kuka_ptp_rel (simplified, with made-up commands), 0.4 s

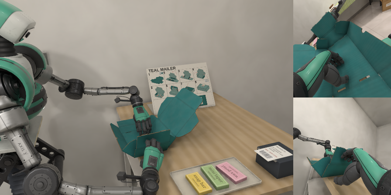R joints 17 25 -9 63 129 -77 -83, 474 -163 69, 7 90 -43, 47 36 81, 70, tips 15 5 124, 21 89 126, 4 89 125, -13 90 122, -28 91 108. L joints 45 26 -44 68 79 -74 -67, 520 109 17, -1 -1 -100, -7 100 -1, 43, tips 16 -18 123, 21 -75 125, 4 -75 125, -13 -77 122, -27 -79 109. Torso joints 317. Base. Camera 271 -985 624, 25 91 -35, 96 -28 -5

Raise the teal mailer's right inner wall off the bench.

R: PTP_REL {A1 20.53, A2 -5.69, A3 -6.47, A4 -24.44, A5 -6.11, A6 -16.53, A7 -17.45}
R: GRIP(70.3)
L: PTP_REL {A1 -0.04, A2 0.04, A3 -0.01, A4 0.16, A5 -0.04, A6 0.01, A7 0.10}
L: GRIP(27.7)
